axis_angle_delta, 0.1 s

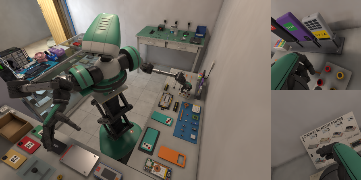R 382 -433 408, 84 2 -55, -9 -98 -17, 96, tips 15 -12 123, 21 106 124, 4 106 125, -13 107 122, -28 104 102. L 401 551 23, 0 0 -100, -38 -92 0, 16, tips 17 -25 107, 17 -69 108, 6 -43 74, -10 -40 66, -22 -39 59. Base. Camera 764 -399 893, -55 49 -68, 68 74 -2

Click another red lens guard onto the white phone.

right position: 0.0 0.0 0.0
left position: 0.0 0.0 -1.0; rotation: 0.41 -0.91 -0.03 0.1; gripper: 1.7; thumb: 0.0 0.0 0.0; index: 0.0 0.0 0.0; middle: 0.0 0.0 0.0; ring: 0.0 0.0 0.0; little: 0.1 0.0 0.0
base: 0.0 0.0 0.0
